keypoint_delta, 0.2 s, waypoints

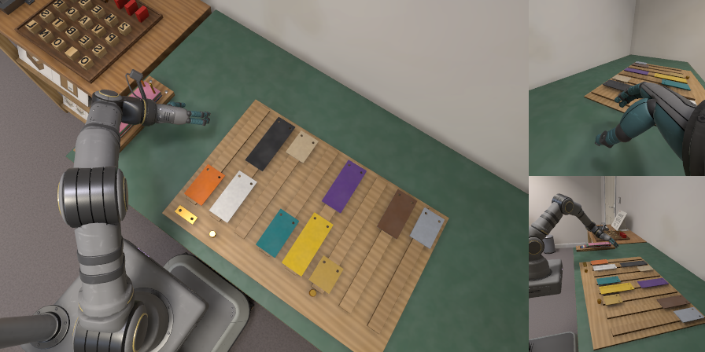R -156 775 466, 39 72 57, 88 -10 -46, 65, tips 12 1 105, 18 78 105, 4 78 105. Base. Camera 1702, 4 94 34, 100 -4 0

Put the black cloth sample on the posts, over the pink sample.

R565505482497499505505498500t500500500i500500500m500500500
